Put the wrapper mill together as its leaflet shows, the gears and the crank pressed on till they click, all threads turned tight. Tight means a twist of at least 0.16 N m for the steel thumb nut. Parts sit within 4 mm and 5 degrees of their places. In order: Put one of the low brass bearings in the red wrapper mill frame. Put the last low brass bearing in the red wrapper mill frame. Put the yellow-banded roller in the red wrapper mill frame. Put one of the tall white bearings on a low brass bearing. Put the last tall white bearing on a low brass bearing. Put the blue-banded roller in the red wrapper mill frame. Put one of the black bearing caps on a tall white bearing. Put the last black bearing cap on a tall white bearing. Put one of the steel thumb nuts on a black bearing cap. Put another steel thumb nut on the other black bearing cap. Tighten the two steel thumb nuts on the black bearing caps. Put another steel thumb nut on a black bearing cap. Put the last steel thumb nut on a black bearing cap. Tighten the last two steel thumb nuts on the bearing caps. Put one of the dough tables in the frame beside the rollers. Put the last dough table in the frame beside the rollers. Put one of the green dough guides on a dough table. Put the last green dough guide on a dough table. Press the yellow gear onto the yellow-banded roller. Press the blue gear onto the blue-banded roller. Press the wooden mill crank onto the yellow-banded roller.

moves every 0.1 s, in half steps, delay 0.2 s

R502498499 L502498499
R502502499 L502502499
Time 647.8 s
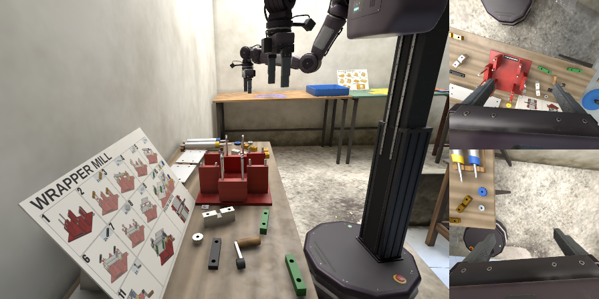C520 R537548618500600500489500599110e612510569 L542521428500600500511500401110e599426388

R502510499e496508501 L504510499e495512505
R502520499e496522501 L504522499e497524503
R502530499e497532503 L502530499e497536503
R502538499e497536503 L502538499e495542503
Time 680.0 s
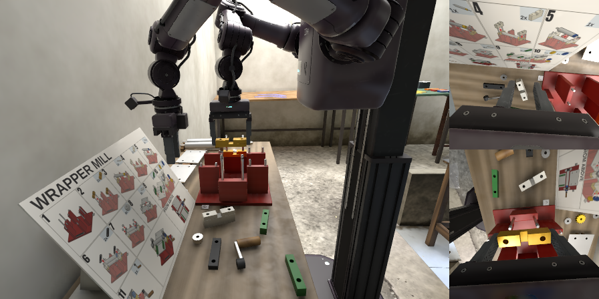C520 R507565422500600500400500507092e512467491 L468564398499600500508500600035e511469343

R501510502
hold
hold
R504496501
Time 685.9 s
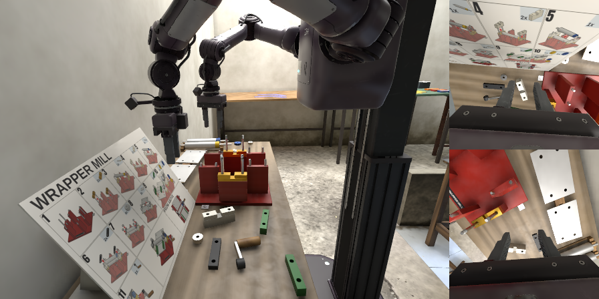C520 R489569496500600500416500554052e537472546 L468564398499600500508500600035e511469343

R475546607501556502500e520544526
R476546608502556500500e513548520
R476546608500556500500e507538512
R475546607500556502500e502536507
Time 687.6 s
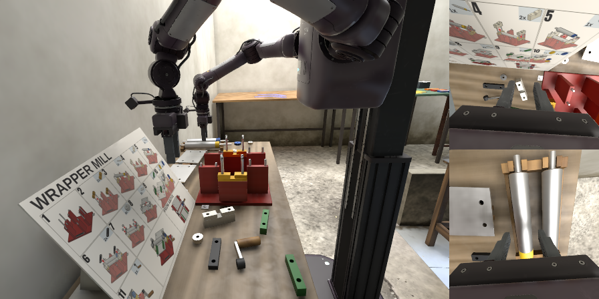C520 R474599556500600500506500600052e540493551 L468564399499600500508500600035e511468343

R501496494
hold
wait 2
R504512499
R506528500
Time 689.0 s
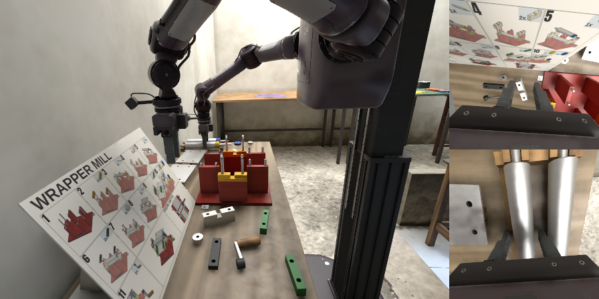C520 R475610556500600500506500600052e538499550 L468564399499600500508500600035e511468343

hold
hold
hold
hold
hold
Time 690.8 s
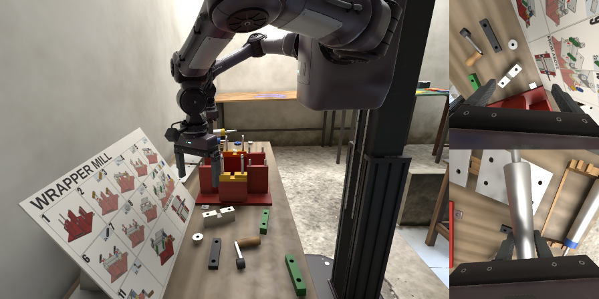C520 R486584523500600501458499591036e546485555 L487584397500600500404500528105e513483335

R537452398500458500500e474476481 L543540494500418500500e502532490
R535450395500458500500e465474475 L532538496500438500500
R535452397500456500500e462476470 L522538495500458500500
R532454401498458500500e461470465 L511536497500478500500
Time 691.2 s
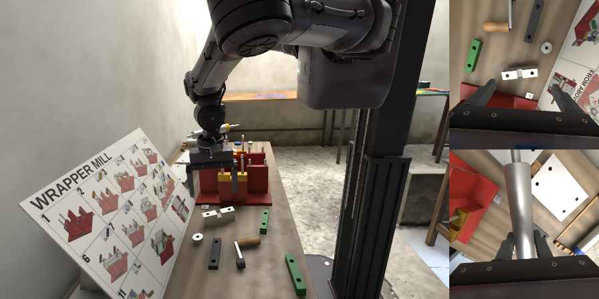C520 R493574501499600501431499572036e542481552 L495593396500600500403500474105e514490332

R532458409498462500500e461456457 L504532499
R527466426500470500500e467460460 L502518500
R521476443500476500500e472476466
R516484453498480500500
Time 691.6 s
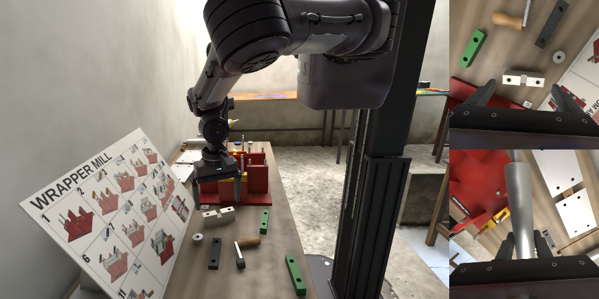C520 R499567484500600501415499553036e534472544 L496599396500600499405500468105e513494333

R516490455498480501500
R521494441498476501500
R527496428500470500500
R527496428500470500500 L502500499
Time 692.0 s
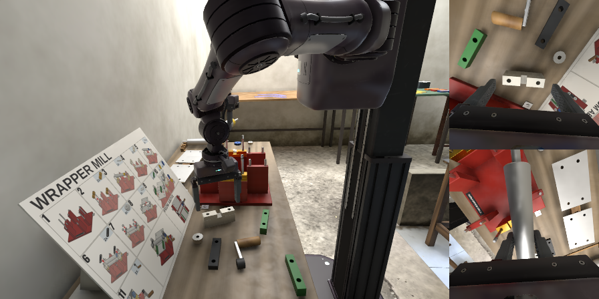C520 R503566473499600500407499538036e528471537 L496599396500600499405500469105e513494333

R522498438498474500500e469494451
R520502447498478501500e475496454
R518508453498480501500e476502457
R516520463498482500500
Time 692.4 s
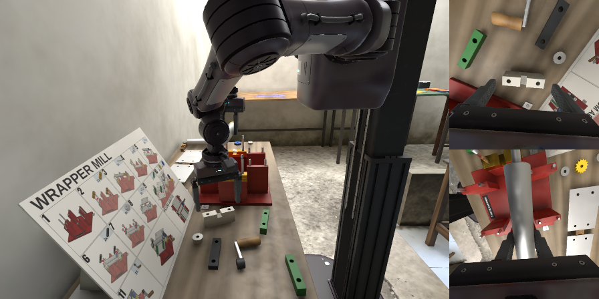C520 R507567459499600500402499518036e521469526 L496599395500600500405500469105e513494333

R511534474500488500500
R508550485500494500500
R503556495
R501548502
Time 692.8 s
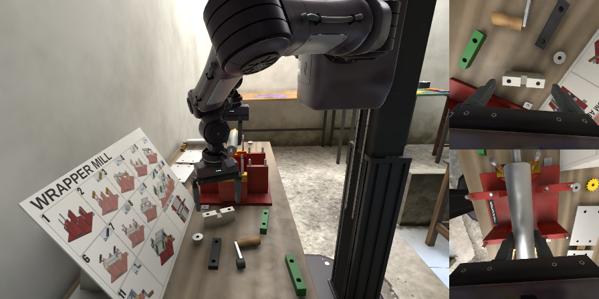C520 R509575452500600500400500508036e515474518 L496599395500600500405500469105e513494333

R503534503
R503516503
hold
hold
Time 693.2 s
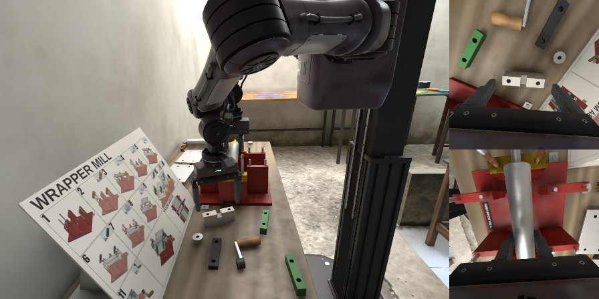C520 R509584453500600500400500508036e514480517 L496599396500600500405500469105e513494333

hold
hold
hold
R501496502
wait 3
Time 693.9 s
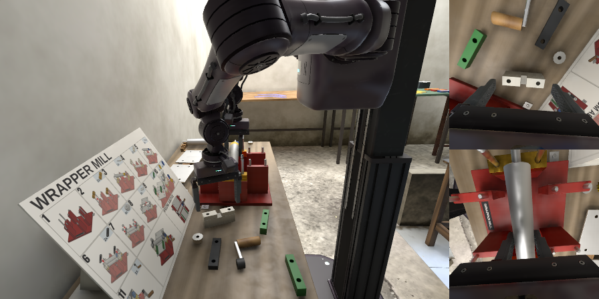C520 R509584453500600500400500508036e514479517 L496599396500600500405500469105e513494333

R504498501
R504502501
R503504503498500500500
R501506502
R502506500
R502506500
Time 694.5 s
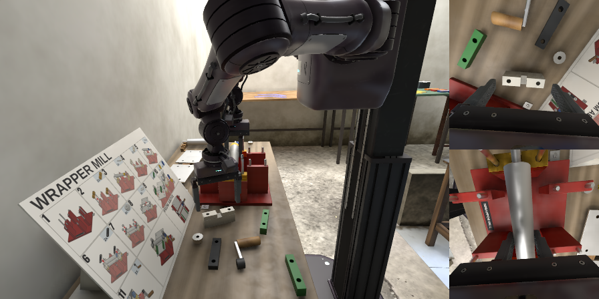C520 R510585453500600500400500508036e514481518 L496599395500600500405500469105e513494333

R502504500
R502504500
R502506500
R502506500
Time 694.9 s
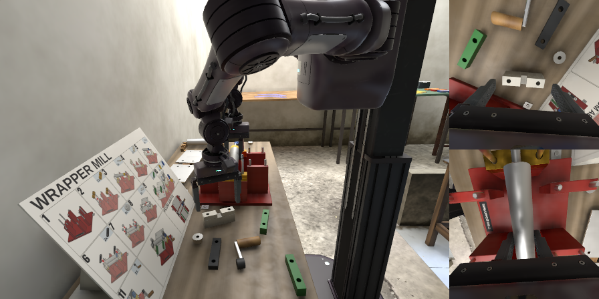C520 R509588453500600500400500508036e513482517 L496599396500600500405500469105e513494333

R504506501
R504506501
R502504500
R502506500498500501500
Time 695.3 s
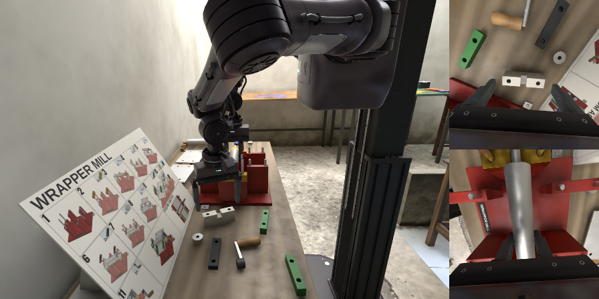C520 R510590453500600500400500508036e513484517 L496599396500600500405500469105e513494333

R502504500
R503500503
hold
hold
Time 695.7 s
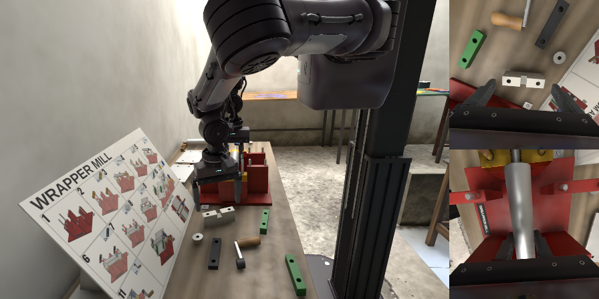C520 R509592453499600498400500508036e513485518 L496599396500600500405500469105e513494333

L501512502
L500528506502500500500
L501538504
L503538503
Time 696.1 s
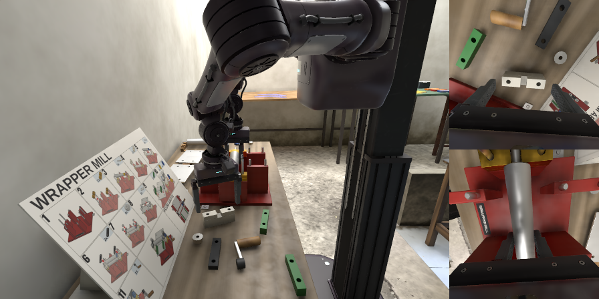C520 R510592453500600498400500508036e513485518 L496603396500600500405500468105e513496334

L503530503500500500500
L502522500
hold
L502502500
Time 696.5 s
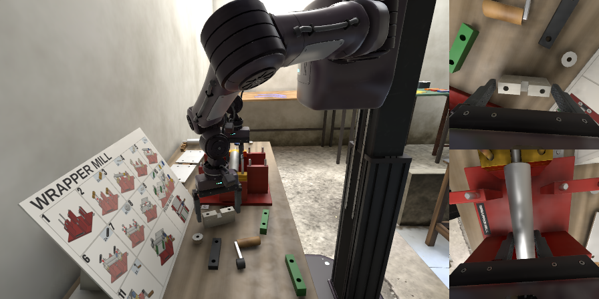C520 R510592453500600498400500508036e513485517 L496609396500600500405500468105e512500336

hold
L502498500500500500474
hold
hold
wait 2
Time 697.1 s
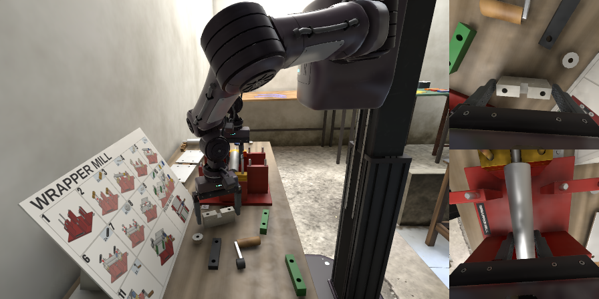C520 R510592453500600498400500508036e513485517 L496610396500600500405500469103e512500336

hold
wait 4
R502502500502500500514 L503476503
R502498500 L503452505
R502480500 L508426517500506500500e496460499
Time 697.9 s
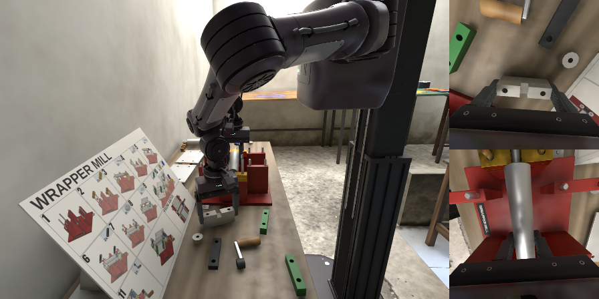C520 R510592453499600499400500508036e513485517 L496608396500600500405500469092e512499335

R501458502 L515408529500514500500
R504432509502502500500 L521396540498518500500
R505416520500504498540 L523392547498520500500e485444527
R507414543500510498540 L524390552500520500500e486414540
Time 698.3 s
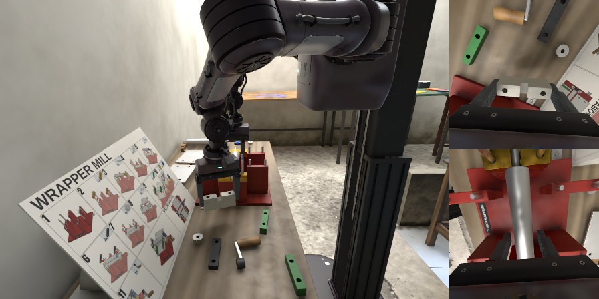C520 R509585453499600499400500508050e515480519 L498592401500600501403500475092e511490336

R511422569500518500540 L523392554500522500500e492396547
R514442588500524500527 L527410556498524500500e496402557
R515464595500526498500e573472579 L530430559498526500500e496430557
R515488595502524499500e573482568 L526458552500522500500e492466546
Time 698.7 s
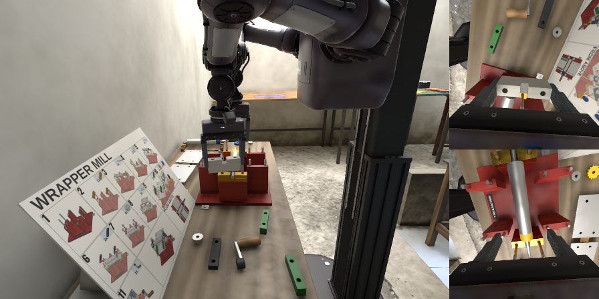C520 R511568464500600499402500518100e526471535 L502568412499600500400499491092e509470346

R514506590502524500500e570508565 L519486538500518498500e489490536
R512530584502522499500 L510510519e488506524
R513552580502522499500 L502524507502502500500e491514512
R512566582502522500500e556558547 L500518500
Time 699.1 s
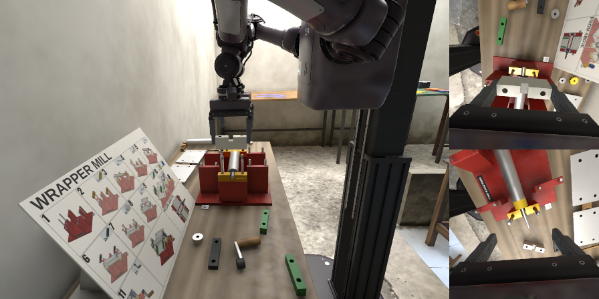C520 R514566485500600500407500537105e542472550 L507561422500600499400500507092e507465354

R513570586502522500500 L502504499
R517570587500524500500
R516568583500522500500e565554529
R512564567502518500500e547548518
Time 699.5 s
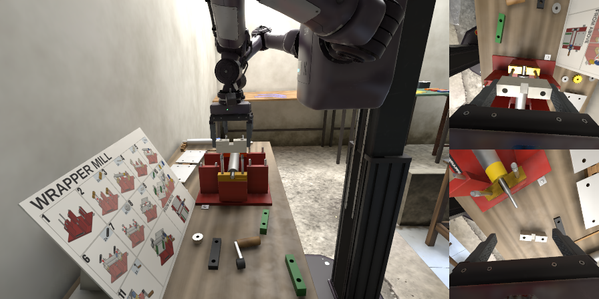C520 R517583507501600500416501554105e557484560 L507565423500600500400500507092e507466354

R508556548502514500500e529536509 Le500504502
R502544523e508520500
R502534507e494512499
R502518499e492508498
